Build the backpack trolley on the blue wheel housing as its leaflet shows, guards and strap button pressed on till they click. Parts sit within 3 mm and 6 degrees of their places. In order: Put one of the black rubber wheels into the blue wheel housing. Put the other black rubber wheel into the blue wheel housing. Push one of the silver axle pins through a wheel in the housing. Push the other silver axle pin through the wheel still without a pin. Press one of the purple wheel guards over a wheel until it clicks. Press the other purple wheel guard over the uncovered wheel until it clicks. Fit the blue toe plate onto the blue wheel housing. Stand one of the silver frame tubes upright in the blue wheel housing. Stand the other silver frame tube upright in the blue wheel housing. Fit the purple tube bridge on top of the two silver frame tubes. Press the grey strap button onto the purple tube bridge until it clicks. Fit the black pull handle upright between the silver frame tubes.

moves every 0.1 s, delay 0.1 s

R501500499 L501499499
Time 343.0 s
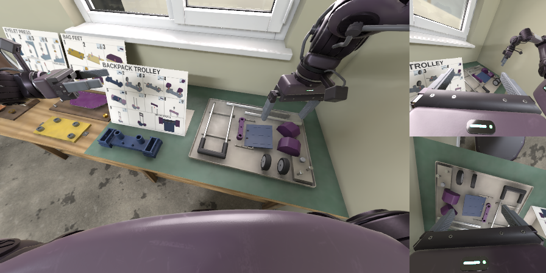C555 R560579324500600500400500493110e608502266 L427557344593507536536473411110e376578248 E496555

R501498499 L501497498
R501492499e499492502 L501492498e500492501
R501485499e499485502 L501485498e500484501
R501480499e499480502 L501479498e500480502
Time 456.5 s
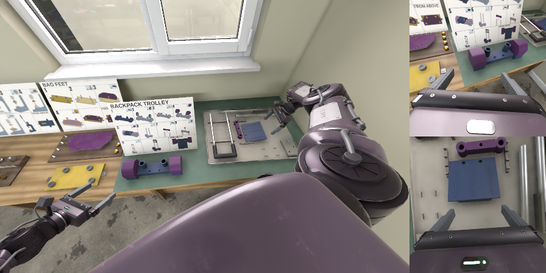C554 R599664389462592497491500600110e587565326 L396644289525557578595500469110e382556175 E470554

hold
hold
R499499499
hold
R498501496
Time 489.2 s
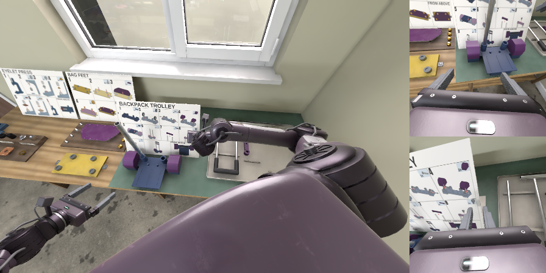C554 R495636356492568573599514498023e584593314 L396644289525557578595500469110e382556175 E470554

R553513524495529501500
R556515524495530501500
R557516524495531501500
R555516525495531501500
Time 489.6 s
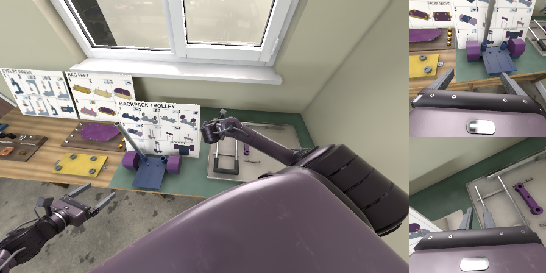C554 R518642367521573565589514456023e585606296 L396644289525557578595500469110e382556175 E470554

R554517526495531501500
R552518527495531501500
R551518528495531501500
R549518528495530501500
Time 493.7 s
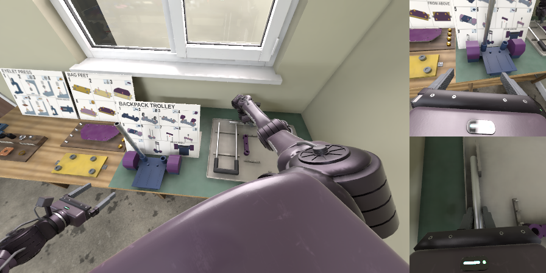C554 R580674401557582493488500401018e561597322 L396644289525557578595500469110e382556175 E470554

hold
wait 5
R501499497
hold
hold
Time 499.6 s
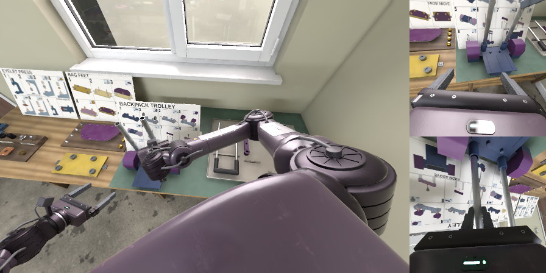C554 R446625333466557575409500458018e548591328 L396644289525557579595500469110e382556175 E470554

R501516500
R501523501
R501529502
R501528502
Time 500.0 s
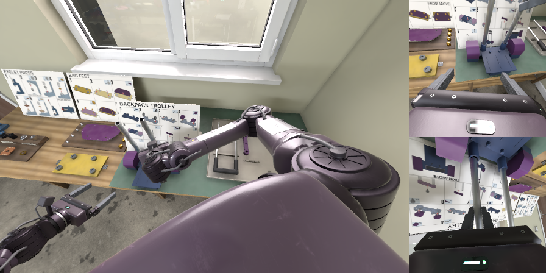C554 R445627334466554576409500459018e545587332 L396644290525556579595500469110e382556177 E470554

R502525502
R502521500
hold
hold
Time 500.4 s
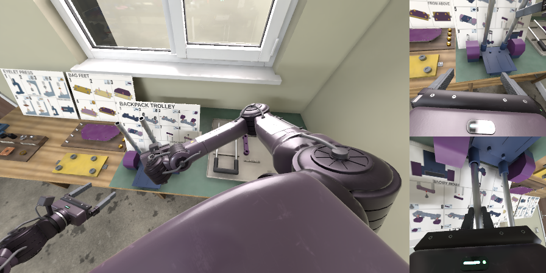C554 R445631334466555576409500459018e544586332 L396644290525556579595500469110e382556176 E470554

hold
R503510500
R503506500
R502503500
R502500499
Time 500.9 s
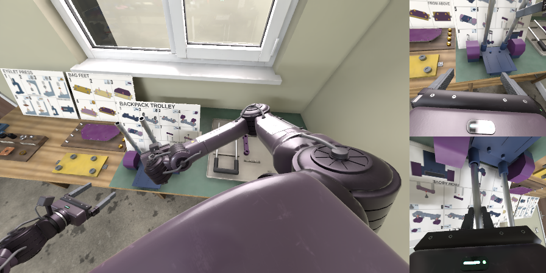C554 R446631334465555576409500458018e545587331 L396644289525557579595500469110e382556176 E470554

R502498498499500500500
R502497498500500501500
R502497498501500502500
R501497499
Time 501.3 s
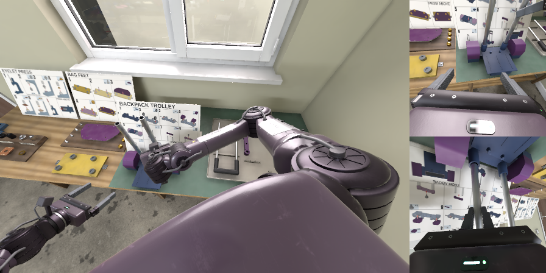C554 R446631333465557575409499458018e546588330 L396644289525557578595500469110e383556175 E470554

hold
hold
hold
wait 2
R502500499500500499500
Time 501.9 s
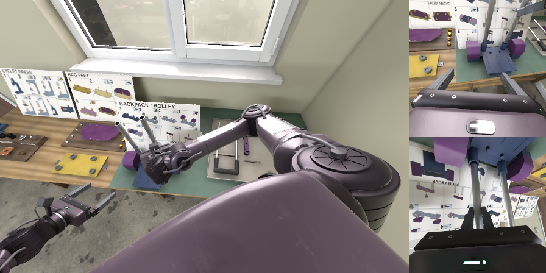C554 R446630333465556575409499458018e546587330 L396644289525557579595500469110e382556175 E470554

R502502499
R501503500
R501502500
R501503499
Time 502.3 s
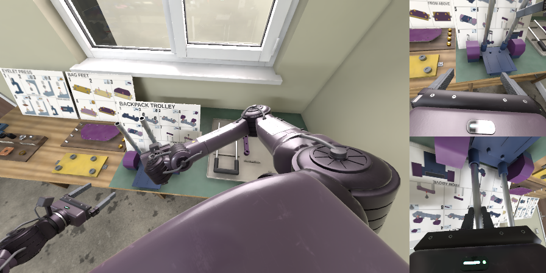C554 R446631333465556575409500458018e546587330 L396644289525557579595500469110e382556175 E470554

R501505499
R502505500
R502505500
R501505500
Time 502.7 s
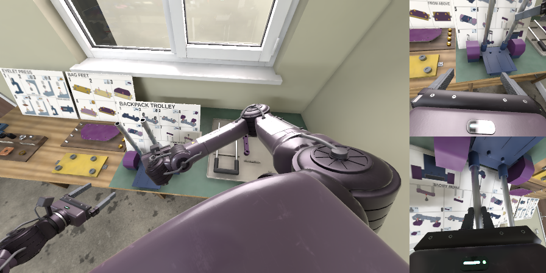C554 R446633333465556575409499458018e545586331 L396644289525557579595500469110e383556175 E470554

R501505500
R501505500
R502505499
R502504499
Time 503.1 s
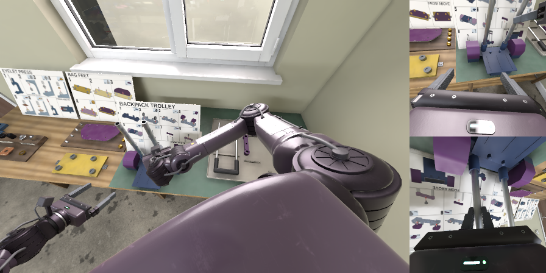C554 R446636333465556575409499458018e545586331 L396644289525557579595500469110e382556175 E470554

R501505500
R501505500
R502505500
R502505500
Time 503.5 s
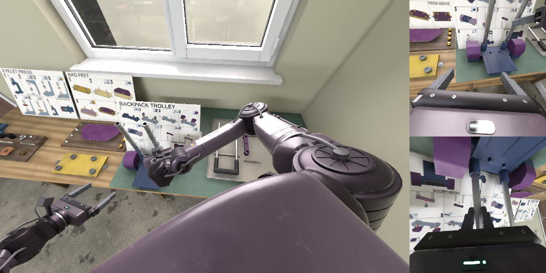C554 R446638333465556575409500458018e544585331 L396644289525557579595500469110e382556175 E470554

R501504500
R501504499
R501503499
R501502500
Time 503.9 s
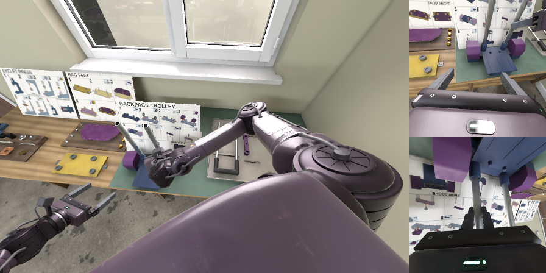C554 R446641333465556575409499458018e543585331 L396644289525557579595500469110e382556175 E470554

hold
R502500499
hold
hold
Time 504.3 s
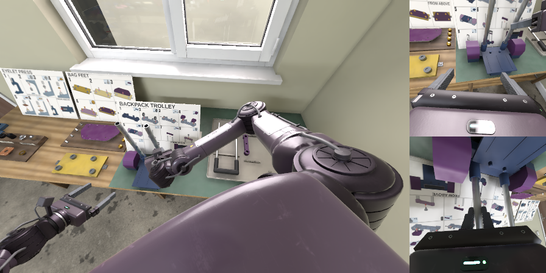C554 R446641333465556575409499458018e542585332 L396644289525557579595500469110e382556175 E470554

R501500500500500500518
hold
hold
hold
hold
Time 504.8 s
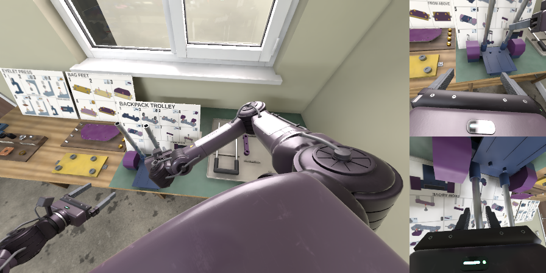C554 R446641333465556575409500458036e542585331 L396644289525557579595500469110e382556175 E470554

hold
hold
hold
R504495493 L504491502502501499500
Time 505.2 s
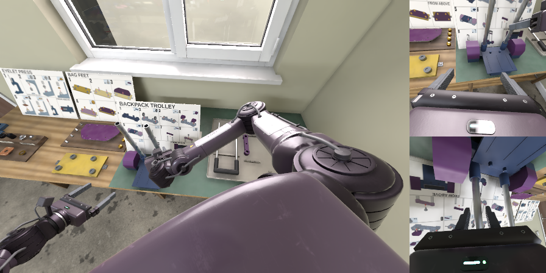C554 R446641333465556575409500458036e542585331 L396644289525557579595500469110e382556175 E470554

R507490487 L508481505504501499500
R511485482 L512469509506501498500
R514484483500499498500 L516459512509502497500
R520489498502494490500 L517456513510503497500
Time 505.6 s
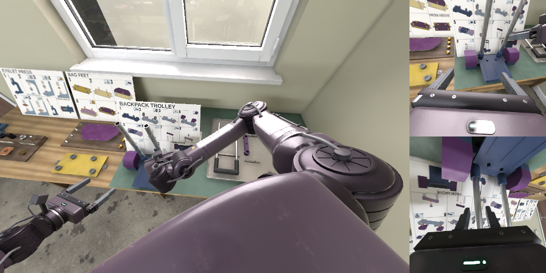C554 R449636327465556575409500458036e543584332 L400634292528550582595500468110e383553174 E470554

R526495516503490482500 L517456513509503496500
R531499526503487478500 L517456513509503496500
R533501529504486476500 L517455513510503496500
R535503526504485476500 L517456512510503496500
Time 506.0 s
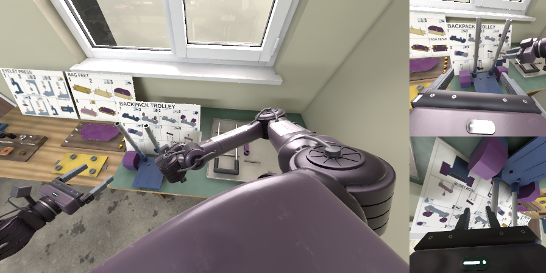C554 R460635334470563572421526445036e558589328 L407614298534536587593500463110e384549172 E470554

R536505523504484476500 L516457512510502497500
R538506521504483476500 L513466509508502498500
R539507519503483476500 L509476506505501498500
R539508517503483477500 L505488503
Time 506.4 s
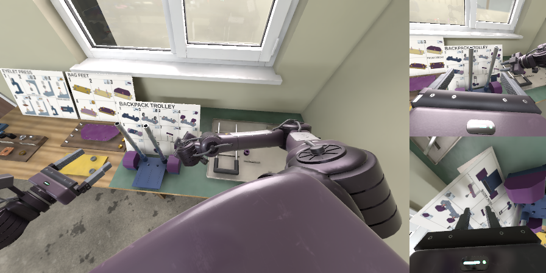C554 R476637345476569569452553430036e576594319 L412598303538523589592500460110e384548171 E470554

R540508516503483477500
R540508515502483477500e520499487 L501499500
R541509513502482477500e518490494
R541510513502482478500e520478501
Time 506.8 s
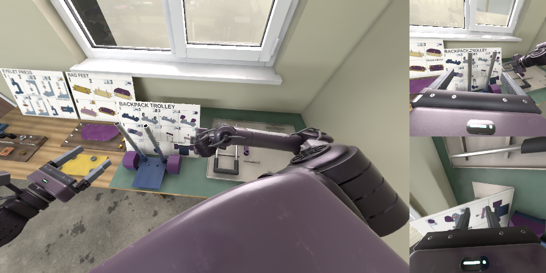C554 R493641351483574566494566425036e588594310 L413596303539522590592500460110e384548172 E470554

R541511511501482478500e521470504
R542511510500481478500e521465504
R543512509500481478500
R543513507500480479500
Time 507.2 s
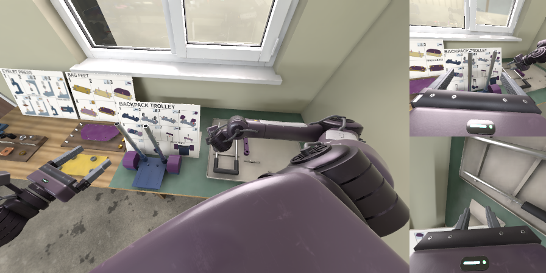C554 R512646356490577563538561430036e597581311 L413596303539522590592500460110e384548171 E470554

R543513506499480479500
R544514504499480479500
R544515503499480479500
R545516501499479480500
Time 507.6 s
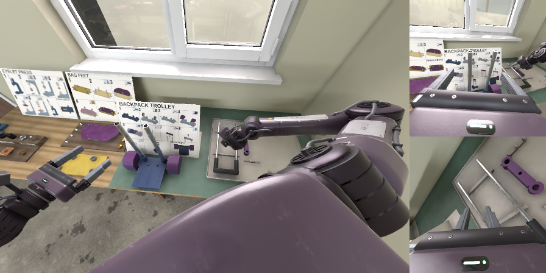C554 R531653359497580560574542447036e605565309 L413596303539522590592500460110e384548171 E470554

R546516498499479480500
R548518495498479480500
R547519494498479480500
R539516494498483484500
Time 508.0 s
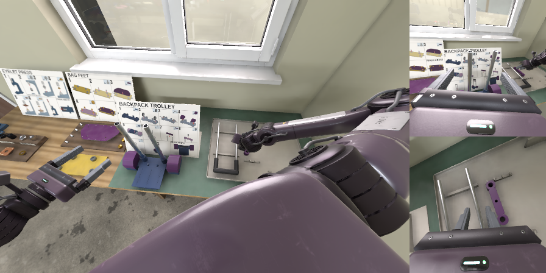C554 R551660358503582558596514474036e610554305 L413596303539522590592500460110e383548172 E470554

R529511495499488489500
R515506497499493494500
R504503499
R500501500
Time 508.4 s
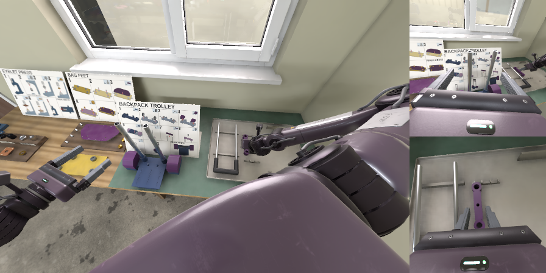C554 R561665357506582557599500490036e610549304 L413596304539522590592500460110e383548172 E470554

hold
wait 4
R499499498
hold
hold
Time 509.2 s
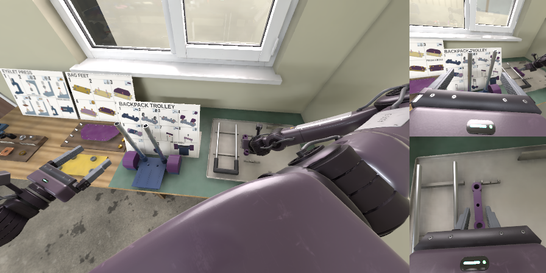C554 R561665357506582557599500490036e610550304 L413596303539522590592500460110e383548172 E470554

R500500499
hold
R500500500
R501506503
R502512507
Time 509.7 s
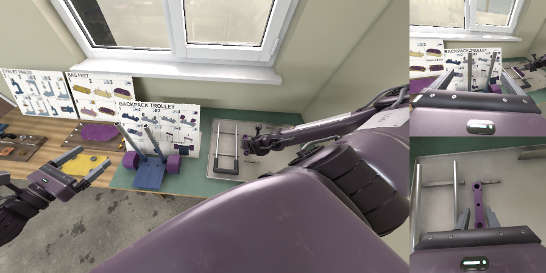C554 R561666357506582557599500490036e610550304 L413596304539522590592500460110e383548172 E470554

R502515510501500500500
R502514510
R502513508
R501510506
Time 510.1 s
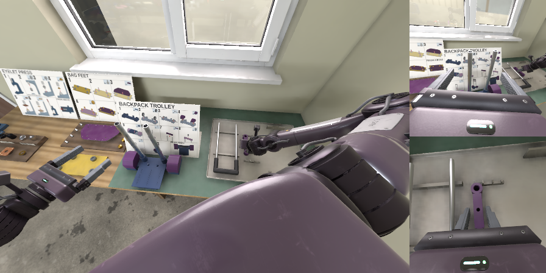C554 R562672362506582557599500490036e609556305 L413596303539522590592500460110e383548171 E470554

R500505503
hold
hold
R500499499500500500464
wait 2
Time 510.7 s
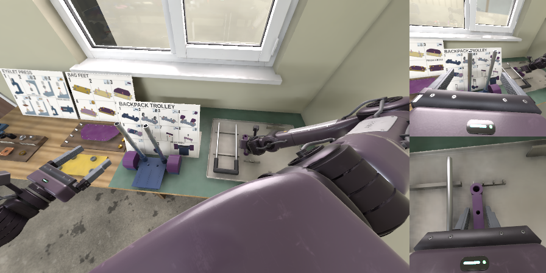C554 R562674363506582557599500490036e609559305 L413596303539522590592500460110e383548172 E470554

hold
hold
hold
hold
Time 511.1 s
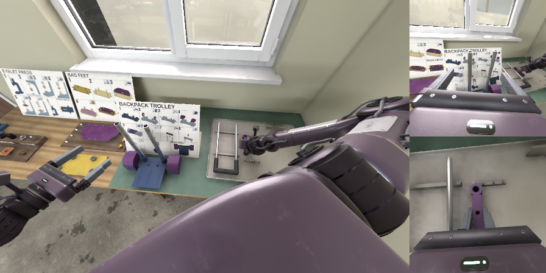C554 R562674363506582557599500490022e609559305 L413596303539522590592500460110e383548172 E470554

hold
R500491499
R500483500
R496474504500498500500
R490467509500496500500
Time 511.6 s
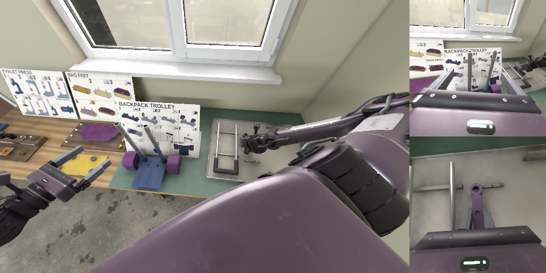C554 R562670363506582557600500490022e609556305 L413596303539522590592500460110e383548171 E470554

R482460517500493500500
R474457523500490500500
R470455525500489500500
R468455524500488500500
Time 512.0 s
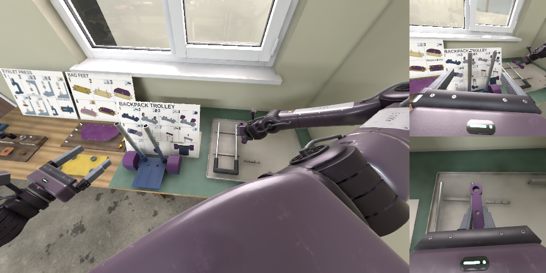C554 R552652372499582558600500503021e610549304 L413596303539522590592500460110e383548172 E470554

R467455520500487500500
R465455517500486500500
R463455513500486500500
R461456510500486500500
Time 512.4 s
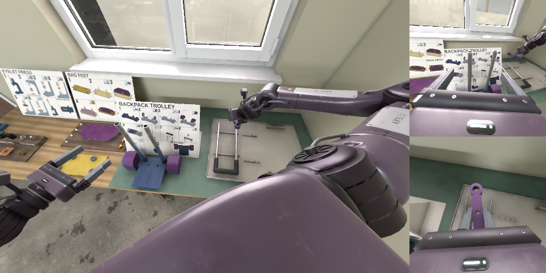C554 R537632381487582556597500523021e609550306 L413596303539522590592500460110e383548171 E470554

R459457507500485500500
R457458503500484500500
R455460499500484500500
R453462496500484500500e469520528
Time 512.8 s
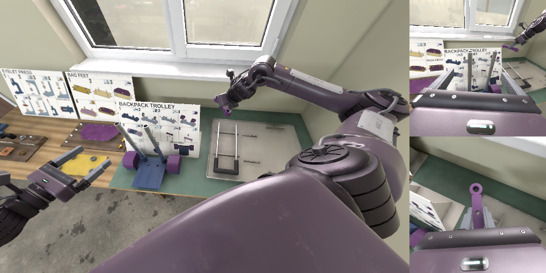C554 R518614383474582551589500545021e604560312 L413596303539522590592500461110e383548171 E470554

R452465493500484500500e467506529
R451466490500484500500e468493528
R449468487501483500500e468485526
R448470484501483500500e468479524
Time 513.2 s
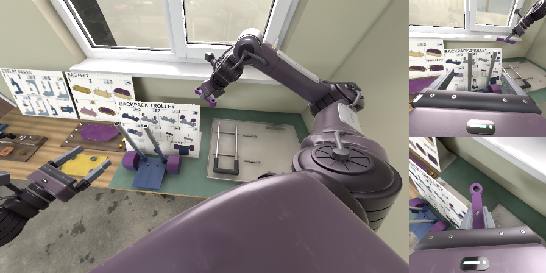C554 R497599380462582543575500566021e590563324 L413596303538522590592500461110e384548171 E470554

R449473482500484501500e470475520
R449476479500484501500e470472517
R449479476500484501500e469470514 Le499503502
R449483473500484500500e467473512
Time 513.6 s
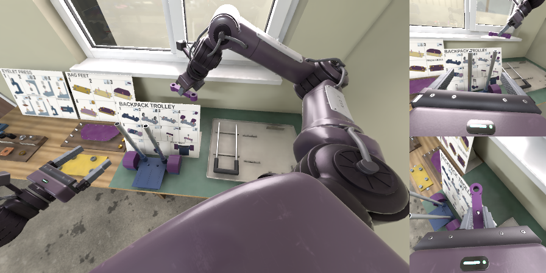C554 R474588372453582532556500583021e577553333 L413596303539522590592500460110e384548171 E470554

R450486469500484500500e465478510
R452490466500484501500e464486508
R455494463500485501500
R458497459500486501500
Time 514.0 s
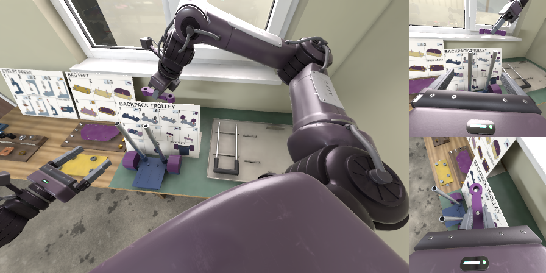C554 R452583358446582520535500594021e562543338 L413596303539522590592500461110e384548171 E470554

R461501456500486500500
R465506455500487500500
R472510461500489501500
R481513471500492501500
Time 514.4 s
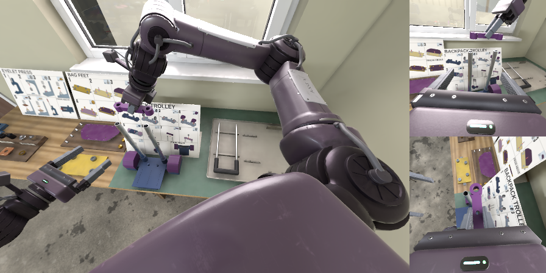C554 R435585339443582509515500599021e547542339 L413596303539522590592500460110e384548171 E470554

R491514485
R499513495
R502508499
R502503500
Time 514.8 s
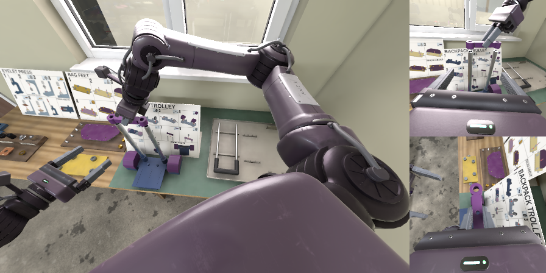C554 R431591334443582506510500599021e542545339 L413596303539522590592500460110e384548171 E470554

hold
hold
hold
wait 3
R503499500
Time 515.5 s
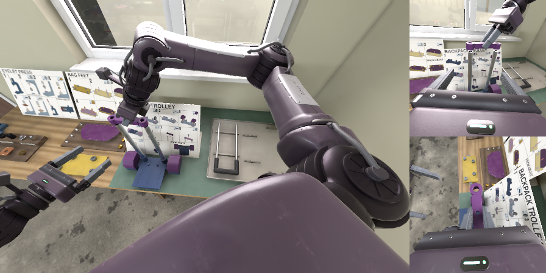C554 R430592334443582506510500599021e542546339 L413596303539522590592500460110e384548171 E470554

R504499500
hold
hold
hold
R501500499500499500500
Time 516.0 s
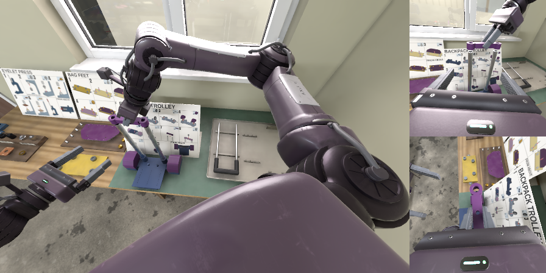C554 R431592334443582506510500599021e543546340 L413596303539522590592500460110e384548171 E470554

R502502499
R502503499
R502504499
R502504499
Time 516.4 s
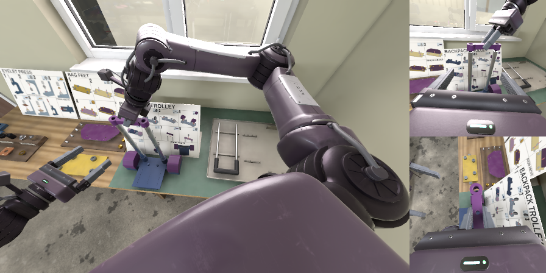C554 R431593334443582505509500600021e543546340 L413596303539522590592500460110e384548171 E470554

R502504499
R502504500
R502504500
R501504500
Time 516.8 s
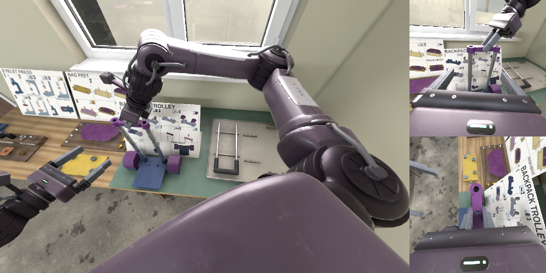C554 R431595334443582505509500600021e543547340 L413596303539522590592500460110e384548171 E470554

R501504500
R502504499
R502504499
hold
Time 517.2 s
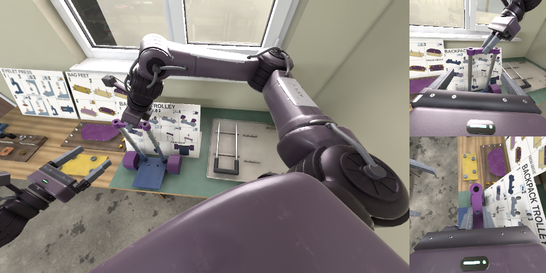C554 R431597334443582505509500600021e544549340 L413596303539522590592500460110e384548171 E470554

R502501500
hold
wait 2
R501499499500500500512
hold
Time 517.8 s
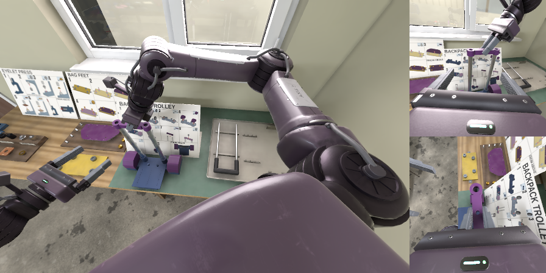C554 R431598334443582505509500600021e544549340 L413596303539522590592500460110e384548171 E470554

hold
hold
hold
hold
